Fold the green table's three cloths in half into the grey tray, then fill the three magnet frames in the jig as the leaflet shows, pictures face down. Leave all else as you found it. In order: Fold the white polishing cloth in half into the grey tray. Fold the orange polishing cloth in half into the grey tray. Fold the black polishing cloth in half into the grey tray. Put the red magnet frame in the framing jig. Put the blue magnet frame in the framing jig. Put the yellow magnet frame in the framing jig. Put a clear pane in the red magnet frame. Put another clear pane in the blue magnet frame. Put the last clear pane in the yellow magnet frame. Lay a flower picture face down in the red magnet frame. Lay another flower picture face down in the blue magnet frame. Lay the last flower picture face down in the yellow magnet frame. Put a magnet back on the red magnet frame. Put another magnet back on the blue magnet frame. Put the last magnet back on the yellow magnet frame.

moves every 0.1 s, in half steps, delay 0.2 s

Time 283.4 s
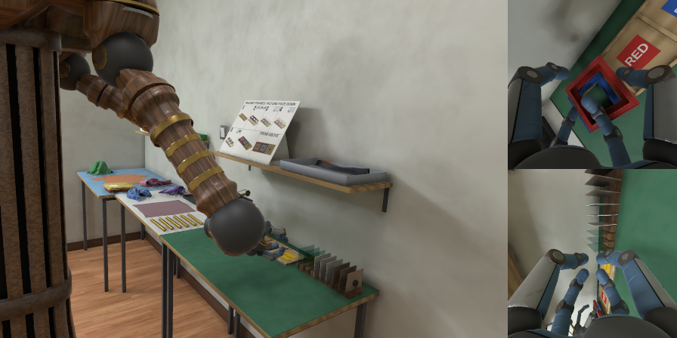C510 R531611547576538553437565543028t500476679i524500679m500524678r476500679e496549413 L495634670547584528551500414102t500570678i570500679m500448682r513500656e444527558

L521502468500494500500e509488483
L521502468500494500500
L524502469500494500500
L521506468500494500500
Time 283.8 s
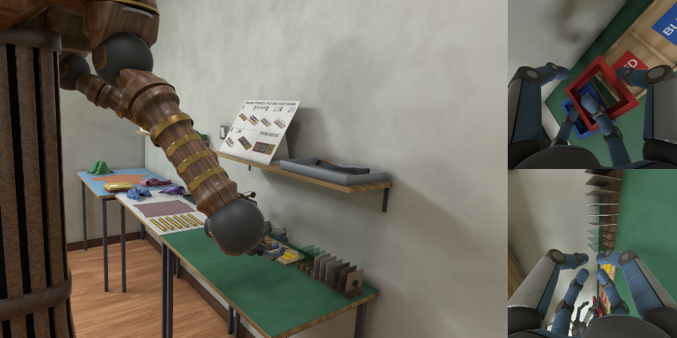C510 R532611547576538553437565543028t500476679i524500679m500524678r476500679e496549413 L500634663545584530555501416102t500570678i570500679m500448682r513500656e446524552

L521506468500494500500
L520508470
L518512471500498500500
L514514476500498500500
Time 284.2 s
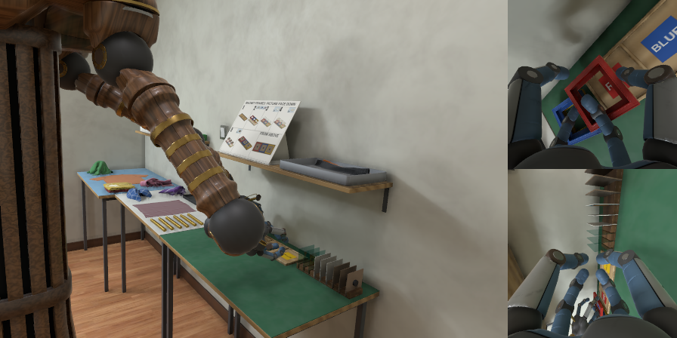C510 R532611547576538553437565543028t500476679i524500679m500524678r476500679e496549413 L506635656544584532559500419102t500570678i570500679m500448682r513500656e447524547

L512512480
L508512484t500504501
L504508492t500506501
L502504496t500506501
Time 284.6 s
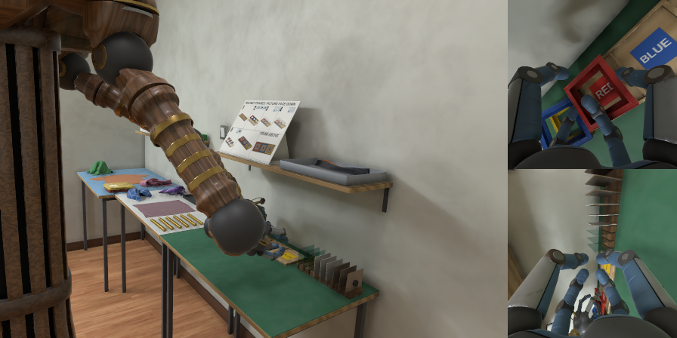C510 R531611547576537553437565543028t500476679i524500679m500524678r476500679e496549413 L509638651543584533559501420102t500570678i570500679m502448682r513500656e446525545

R497498500 Lt500501500
Lt500494499
Lt500491499
hold
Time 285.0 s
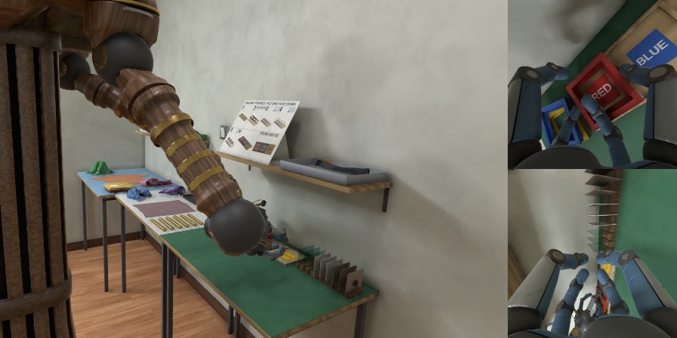C510 R531611547576538553437565543028t500476679i524500679m500524678r476500679e496549413 L510640651543584533559501420104t500578679i570500679m500454681r513500656e446525545

Lt500495500
Lt500493500
Lt500491500
Lt500490500
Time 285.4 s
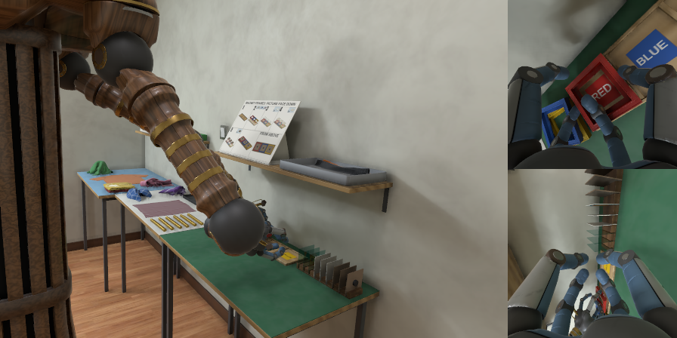C510 R532611547576538553437565543028t500476679i524500679m500524678r476500679e496549413 L510639651543584533559501420103t500575679i570500679m500452681r513500656e446525545

Lt500490500
L497500500t500491499
L496502501500498500500
L496504501
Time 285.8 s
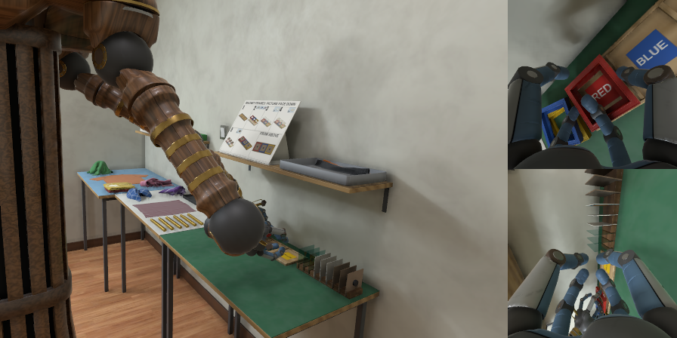C510 R532611547576538553437565543028t500476679i524500679m500524678r476500679e496549413 L510640651544584533559501420102t500571679i570500679m500449682r513500656e446525545

L496506501
L494506499
L497504500
L497504500
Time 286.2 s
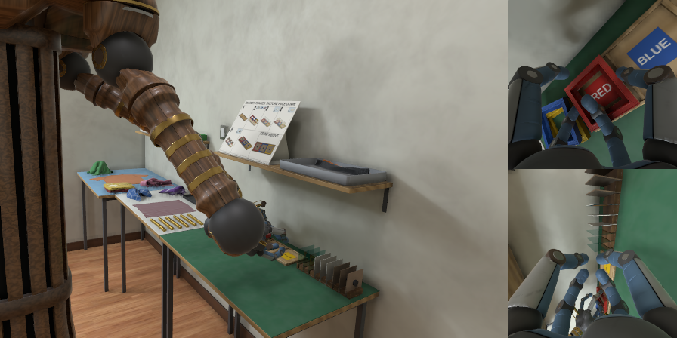C510 R532611547576538553437565543028t500476679i524500679m500524678r476500679e496549413 L509641651543584533560501420102t500570679i570500679m500448682r513500656e446526546

L497504500
L497502500
hold
hold
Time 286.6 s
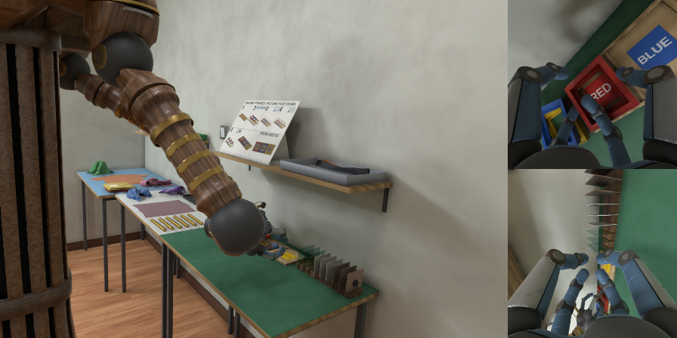C510 R532611547576538553437565543028t500476679i524500679m500524678r476500679e496549413 L509642651543584533560501420102t500570679i570500679m501449682r513500656e445526546

hold
Lt500510500m499497499
hold
Lt500510500m498497499
Lt500510499m499497499
Lt500507500
Lt500504500m501500499
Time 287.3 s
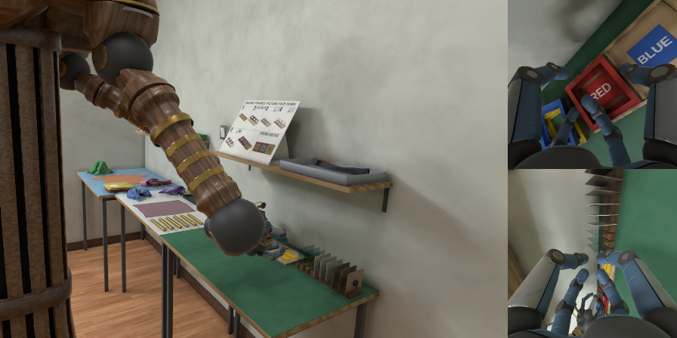C510 R532611547576538553437565543028t500476679i524500679m500524678r476500679e496549413 L509642651543584533560501420115t500581679i570500679m499446681r513500656e445526546

Lm501502499
Lt500499500
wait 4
L499498498
hold
L499498498
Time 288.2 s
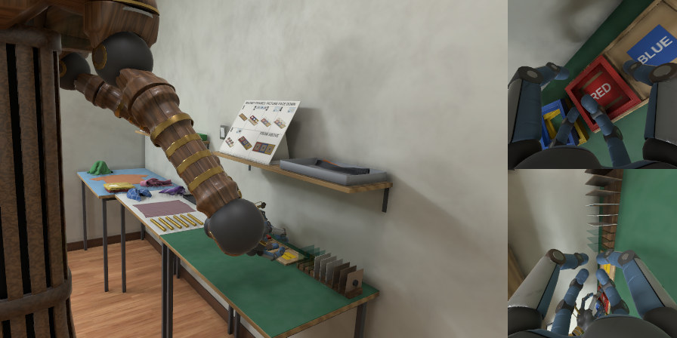C510 R532611547576538553437565543028t500476679i524500679m500524678r476500679e496549413 L510642651543584533560501420119t500586679i570500679m500447679r513500656e445526546

L498498497
L499498496
hold
L499498498
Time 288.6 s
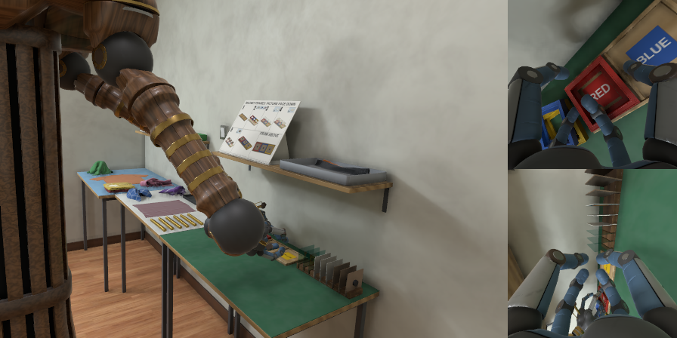C510 R532611547576538553437565543028t500476679i524500679m500524678r476500679e496549413 L510642650543584533560501420119t500586679i570500679m500447679r513500656e445526546

hold
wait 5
L497492500
L496484501
L494476505499502498500
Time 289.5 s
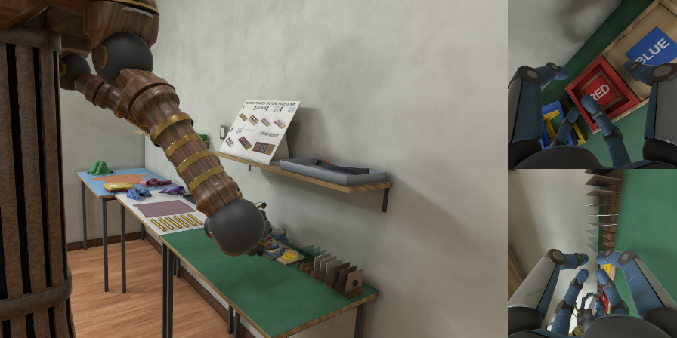C510 R532611547576538553437565543028t500476679i524500679m500524678r476500679e496549413 L510642650543584533560501420119t500586679i570500679m500447679r513500656e445526545

L491470512499504498500e509484508
L486468521500506500500
L478470530500510500500
L473476536500512500500
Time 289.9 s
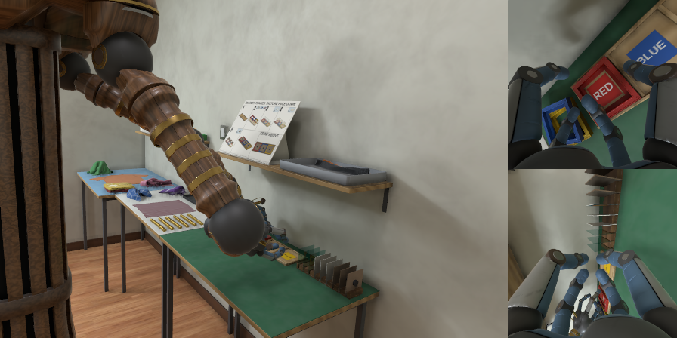C510 R532611547576537554437565543028t500476679i524500679m500524678r476500679e496550413 L509636652544584532558500418119t500586679i570500679m500447679r513500656e447523545

L472484539500512500500
L472490542500514500500
L471494540499514498500
L471494540499514498500
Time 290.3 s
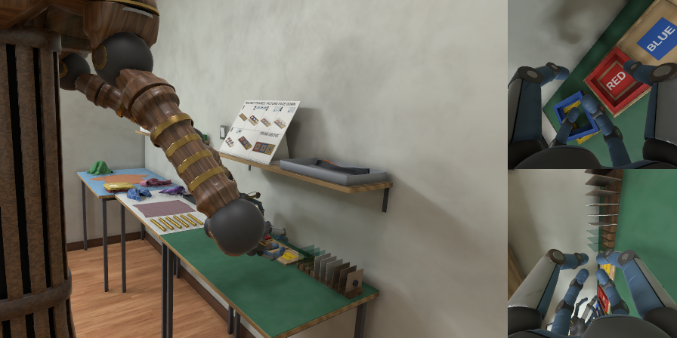C510 R531611547576538554437565543028t500476679i524500679m500524678r476500679e496550413 L503632661547584527549501413119t500586679i570500679m500447679r513500656e446525552

L471498540500514500500e487506555
L472500542500512500500
L472502542499510498500
L472506542499510498500
